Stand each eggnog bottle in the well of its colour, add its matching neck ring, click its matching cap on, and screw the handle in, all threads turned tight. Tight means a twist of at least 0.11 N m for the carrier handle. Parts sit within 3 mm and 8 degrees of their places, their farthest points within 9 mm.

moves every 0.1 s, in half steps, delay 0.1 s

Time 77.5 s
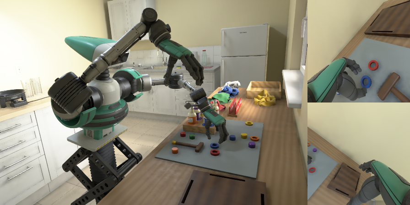C516 R521534418499600500588501453096t515488623i521606624m504606625r487607622l472604602e438533395 L563619474500600500433500575046t515484625i524422625m506423625r490460566l479461560e530563576

L500500500
hold
hold
L500510500
L499520498
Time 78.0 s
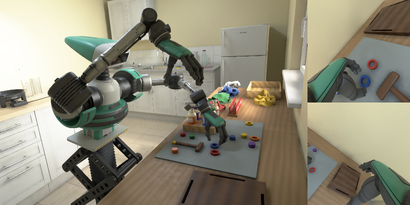C516 R521534417499600500588501453096t515488623i521606624m504606625r487607622l472604602e438533395 L563619474500600500434500575046t515484625i524422625m506423625r490460566l479461560e530564576

L497528499
L497524499
L498516501
hold
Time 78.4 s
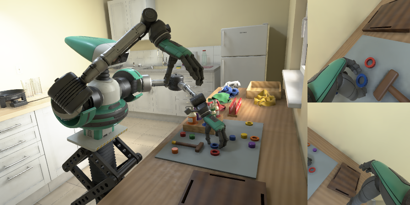C516 R521534417499600500588501453096t515488623i521606624m504606625r487607622l472604602e438533395 L563624474500600500434500575046t515484625i524422625m506423625r490460566l479461560e530565575

hold
Lt500495500i500505500m500505500
hold
Lt500495500i500505500m500505500
Lt500495500i500505500m500505500
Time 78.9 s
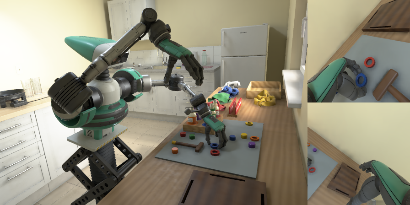C516 R521534418499600500588501453096t515488623i521606624m504606625r487607622l472604602e438533395 L563624474500600500434500575039t515481625i524427625m506428625r490460566l479461560e530565576

Lt500495500i500504500m500505500
Lt500494500i500505500m500505500
Lt500497499i499500500m500501500
Lt500492499i499502500m500502499r500500499l500500499
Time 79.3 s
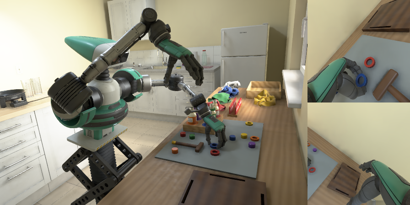C516 R521534418499600500588501453096t515488623i521606624m504606625r487607622l472604602e438533395 L563624474500600500434500575035t515481625i524430626m506431626r490460566l479461560e530565576

Lt501486497i499504499m500505498r500500497l500500498
Lt501483496i500507498m500507497l501500497
L500490500r500500497
L501470502i499508498m500508497r500500497l501499497
L501440510m500508498r500500497
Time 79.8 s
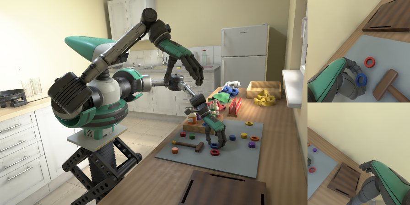C516 R521534417499600500588501453096t515488623i521606624m504606625r487607622l472604602e438533395 L563623474500600500434500575033t515478624i524430625m506431625r490460563l479461557e530565576

L501414523r500500497l500500498
L503404541500498500500r500500497l500500498e487462538
L503408560500492500500e480464553
L505422578500490500500r500499498l500499498e472472562
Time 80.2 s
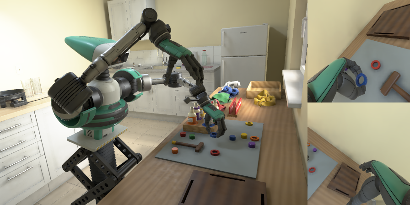C516 R521534417499600500588501453096t515488623i521606624m504606625r487607622l472604602e438533395 L563605481500600500432500573033t515478624i523430625m506431625r490460559l479460553e528558583

L506434589501488502500
L508442596501488502500
L509444598501488502500r499499499l500499499
L507446599500490500500
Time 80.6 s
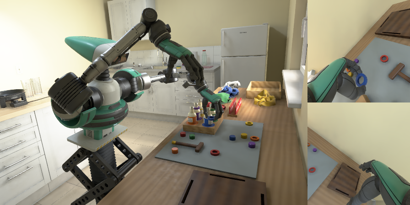C516 R521534417499600500588501453096t515488623i521606624m504606625r487607622l472604602e438533395 L565594497500600500427500568032t515478624i523430625m506431625r490459558l479460552e520556597

L507446597500490500500
L507458584500490500500r500499499l500499499
L505482561
L503502535503496501500
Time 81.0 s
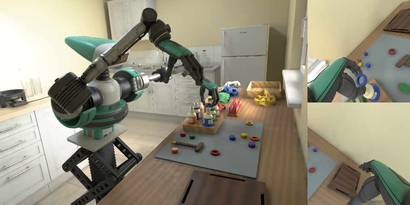C516 R521534418499600500588501453096t515488623i521606624m504606625r487607622l472604602e438533395 L566584515500600499422501563032t515478624i523430625m506431625r490458556l478458551e511556607

L501504515
hold
L500500500
hold
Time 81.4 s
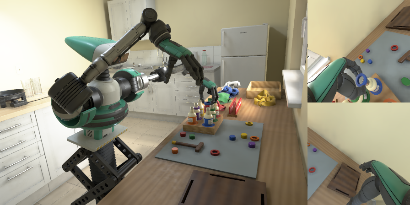C516 R521534417499600500588501453096t515488623i521606624m504606625r487607622l472604602e438533395 L566585519500600500421500562032t515478624i523430625m506431625r490458556l478458551e510556608

L500502500
L500514500
L500526500
L501532502
L501532502
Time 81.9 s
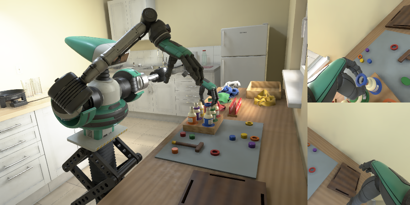C516 R521534417499600500588501453096t515488623i521606624m504606625r487607622l472604602e438533395 L567589519500600500421500562032t515478624i523430625m506431625r490458556l478458551e509557608

L500538500
L500542500
L500538500
L500526500
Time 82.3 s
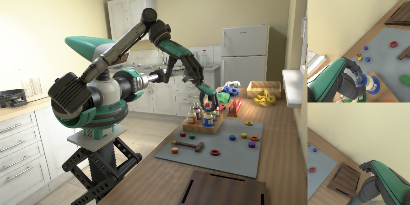C516 R521534417499600500588501453096t515488623i521606624m504606625r487607622l472604602e438533395 L567597519500600500421500562032t515478624i523430625m506431625r490458556l478458551e509558609

L500514500
hold
hold
Lt500488498i500506499m500506498
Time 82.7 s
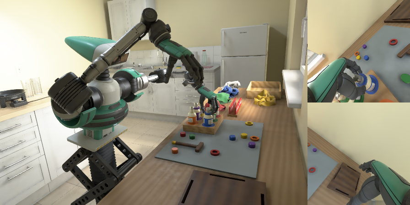C516 R521534417499600500588501453096t515488623i521606624m504606625r487607622l472604602e438533395 L567599519500600500421500562032t515478624i523430625m506431625r490458556l478458551e508558609

L500498500t500496500i500502500m500502500
Lt500501500i500499500m500499500
Lt500501500
Lt500501500i500498500m500498500
Lt500502500i500497500m500497500
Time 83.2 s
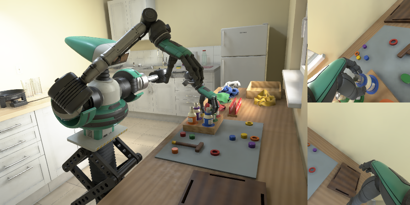C516 R521534417499600500588501453096t515488623i521606624m504606625r487607622l472604602e438533395 L567599519500600500421500562036t515481625i524429625m506430626r490458556l478458551e508558609

L500496500t500505500i500495500m500493500r500501501l500501501
L499492498t500504500i500495500r500503503
L498480486t500501500r500501506l501502505
L494474468500498500500r500501505l501501503
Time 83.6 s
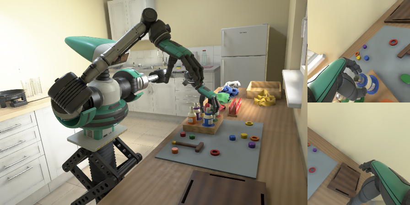C516 R521534418499600500588501453096t515488623i521606624m504606625r487607622l472604602e438533395 L567598518500600500421500562046t515485625i524424625m506423626r490460558l478459552e509558609

L491492435500494500500l501501506e541490459
L488516405500492500500r500500502l500501504e557488437
L487532389500490500500r500500502l500501504e565498422
L486536387500490500500r500500502e563502410
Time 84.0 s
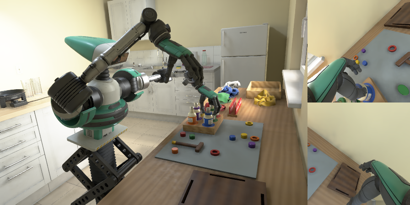C516 R521534418499600500588501453096t515488623i521606624m504606625r487607622l472604602e438533395 L565597504500600500419500559046t515484625i524423625m506423626r490460563l479461558e519557597

L486536387500490500500r500500502
L486534387499492498500r500500502
L485538389500492500500
L485536389500490500500
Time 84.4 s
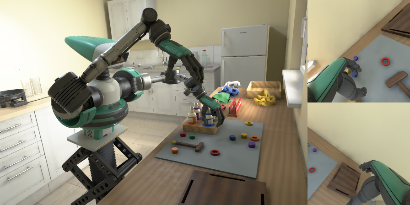C516 R521534418499600500588501453096t515488623i521606624m504606625r487607622l472604602e438533395 L562606479500600500415499553046t515484625i524423625m506423626r490460566l478461559e530558577

L486540393499490498500e526510393
L487546403499492498500e516512402
L493550435499494498500e507516432
L495548466
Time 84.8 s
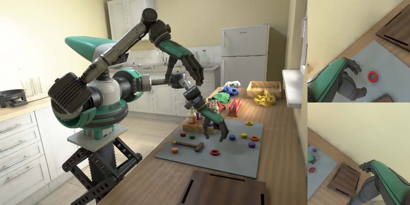C516 R521534417499600500588501453096t515488623i521606624m504606625r487607622l472604602e438533395 L559613461500600501412499548046t515484625i524423625m506423626r490460566l478461559e534561557

L499532492
hold
L501500502
hold
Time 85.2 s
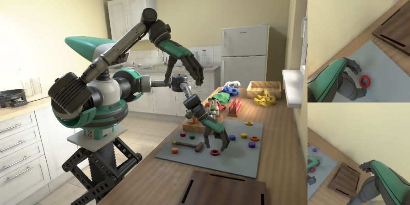C516 R521534418499600500588501453096t515488623i521606624m504606625r487607622l472604602e438533395 L559619458500600500412500547046t515484625i524423625m506423626r490460566l478461559e534563556

hold
L500510500
L500520500
L497528499
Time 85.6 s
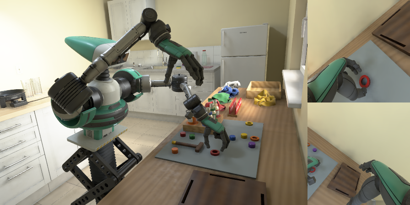C516 R521534417499600500588501453096t515488623i521606624m504606625r487607622l472604602e438533395 L559621458500600500412500547046t515484625i524423625m506423626r490460566l478461559e534564556

L497526499
hold
hold
hold
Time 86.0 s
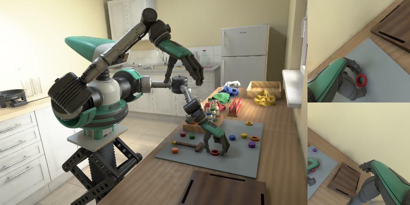C516 R521534417499600500588501453096t515488623i521606624m504606625r487607622l472604602e438533395 L559624458500600500412500547046t515484625i524423625m506423626r490460566l478461559e533565555

L500502500
hold
Lt500495500i500505500m500505500
hold
Li500505500m500506500
Lt500494500i500505500m500506500
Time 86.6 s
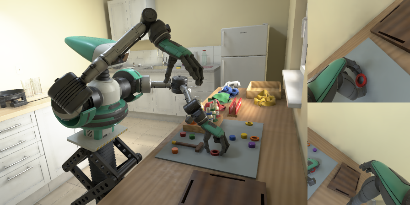C516 R521534418499600500588501453096t515488623i521606624m504606625r487607622l472604602e438533395 L559624458500600500412500547039t515482625i524428625m506428626r490460566l478461559e533565555

Li500505500m500506500
Lt500493500i500505500m500506500
Lt500497499i500505500m500501499
Lt501494499i500501500m500502499
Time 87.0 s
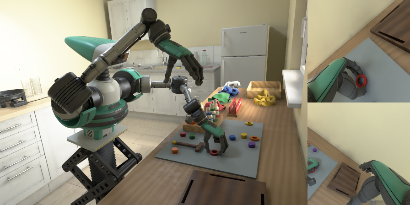C516 R521534418499600500588501453096t515488623i521606624m504606625r487607622l472604602e438533395 L559624458500600500412500547035t515482625i524433626m506432626r490460566l478461559e533565555

Lt501489498i499503499m500505498r500500499l501500499
Lt501483497i499505498m500507498r500500497l501500497
L501490502t502481496i499506498m500507498
L501468502r500500497
L503436501i499507499m500507498r500500497l501500497
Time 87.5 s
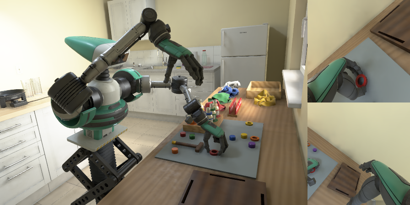C516 R521534417499600500588501453096t515488623i521606624m504606625r487607622l472604602e438533395 L559623458500600500412500547032t515480624i524433625m506432625r490460563l479461557e533565556

L501406504t501484497m500508497e501458508
L504392518i499508498r500500497e500452519
L508394537r500499497l500500498e497452535
L514414563
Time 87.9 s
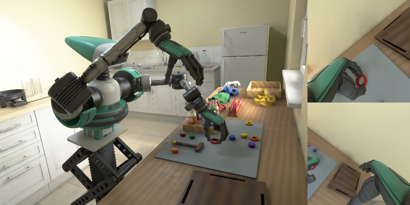C516 R521534417499600500588501453096t515488623i521606624m504606625r487607622l472604602e438533395 L559605460500600500412500547032t515480624i524433625m506432625r490460560l480461554e533556560

L521432584498496501500
L527452601501492502500r499499498l500499499
L529464606501492502500
L529472608500494500500
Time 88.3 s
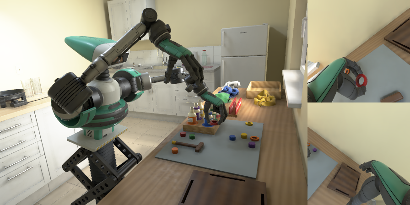C516 R521534418499600500588501453096t515488623i521606624m504606625r487607622l472604602e438533395 L565591480500600500410500544032t515480624i524433625m506432625r490459557l479460552e530554576

L529474608500494500500r500499499l500499499e465494585
L529474608500494500500
L529472608500494500500
L529474608503494501500r500498499l500499499
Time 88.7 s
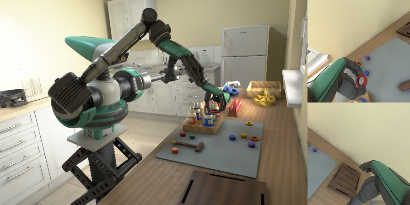C516 R521534417499600500588501453096t515488623i521606624m504606625r487607622l472604602e438533395 L570587499500600499409501540032t515480624i524433625m506432625r490458556l478459551e522554593

L529474608503494501500
L529474608500494500500
L529474608500494500500
L529472608500494500500
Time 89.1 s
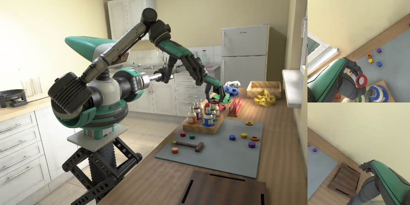C516 R521534417499600500588501453096t515488623i521606624m504606625r487607622l472604602e438533395 L576582521500600499407500537032t515480624i524433625m506432625r490457556l478458551e513555605

L529472608500494500500
L529484606500494500500
L527502603500494500500
L522524581
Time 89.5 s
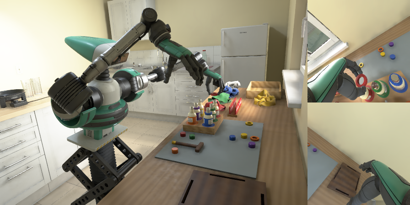C516 R521534417499600500588501453096t515488623i521606624m504606625r487607622l472604602e438533395 L582578543500600499405500533032t515480624i524433625m506432625r490457556l478458551e504556613

L514542548502498499500
L504540518
L499524504
hold
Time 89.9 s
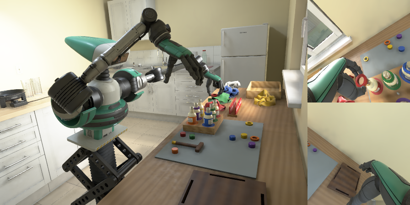C516 R521534417499600500588501453096t515488623i521606624m504606625r487607622l472604602e438533395 L584585552500600500405500532032t515480624i524433625m506432625r490457556l478458551e500557615

hold
L500498500
L499500498
L501508496
L503516495
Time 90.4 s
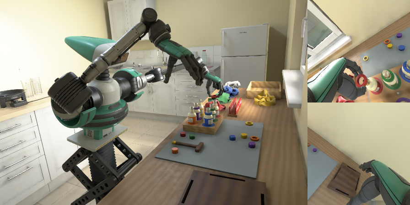C516 R521534418499600500588501453096t515488623i521606624m504606625r487607622l472604602e438533395 L584586551500600500405500531032t515480624i524433625m506432625r490457556l478458551e500557615

L501518497
L500514500
L500518500
L500524500
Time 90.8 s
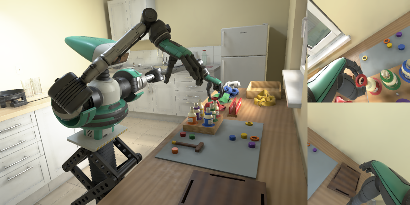C516 R521534418499600500588501453096t515488623i521606624m504606625r487607622l472604602e438533395 L585589551500600500405500531032t515480624i524433625m506432625r490457556l478458551e500558615

L500536500
L500544500
L500538500
L500526500
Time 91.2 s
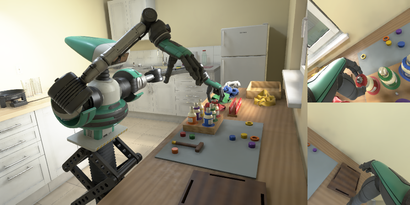C516 R521534417499600500588501453096t515488623i521606624m504606625r487607622l472604602e438533395 L585596551500600500405500532032t515480624i524433625m506432625r490457556l478458551e499558616

L498512501
hold
L500500500
hold
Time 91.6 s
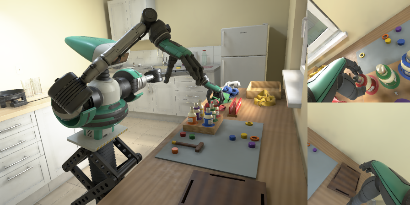C516 R521534417499600500588501453096t515488623i521606624m504606625r487607622l472604602e438533395 L585599551500600500405500531032t515480624i524433625m506432625r490457556l478458551e499558616

hold
L500498500t500492499i499504499m500504499
Lt500499500i500500501m500500501
Lt500501500i500499500m500499500
Lt500501500i500498500m500498500
L500498500t500502499i500498499m500498499
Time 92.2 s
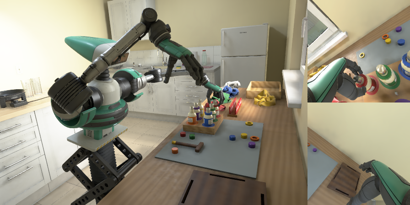C516 R521534417499600500588501453096t515488623i521606624m504606625r487607622l472604602e438533395 L585599551500600500405500531036t515482625i524432626m506431626r490457556l478458551e499558616

Lt500502500i500497500m500497500
L498496501t500505500i500492500m500493500r500502504l500501503
L497492499t500502500
L499474498t501500500r500502507l501502506
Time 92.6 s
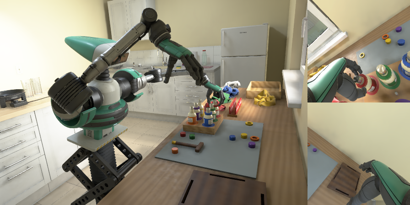C516 R521534417499600500588501453096t515488623i521606624m504606625r487607622l472604602e438533395 L585598551500600500405500531046t515486624i524424625m506424626r490458558l478459553e499558616

L507454496t500498500r500500504l501501503
L528436489r500500504
L552430479t500499500l500500502
L577456466r500500502e570486445
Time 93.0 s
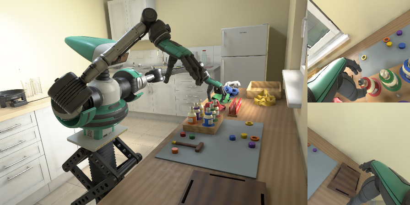C516 R521534418499600500588501453096t515488623i521606624m504606625r487607622l472604602e438533395 L588589549500600500405500531046t515484624i524423625m506423626r490459563l478460556e505557612

L594490459r500500502e573484434
L599516457l500500502e567488429
L600528459r500501501e567496421
L598536459r500501501e561500417
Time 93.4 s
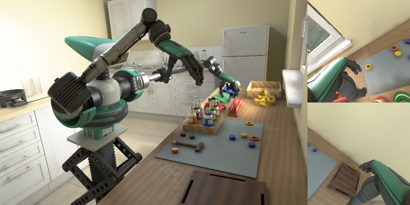C516 R521534417499600500588501453096t515488623i521606624m504606625r487607622l472604602e438533395 L606587542499600500405499532046t515484624i524423625m506423626r490459565l478460559e519555598

L594546461l501501501
L581566465
L565584472
L543600484
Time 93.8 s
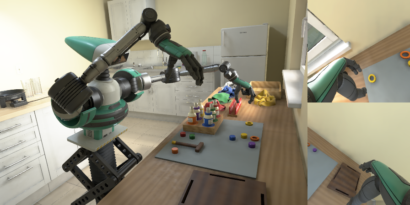C516 R521534417499600500588501453096t515488623i521606624m504606625r487607622l472604602e438533395 L624597534499600500405499532046t515484624i524423625m506423626r490460566l479461560e528558581

L525606494
L510592499
L503568501
L498534501
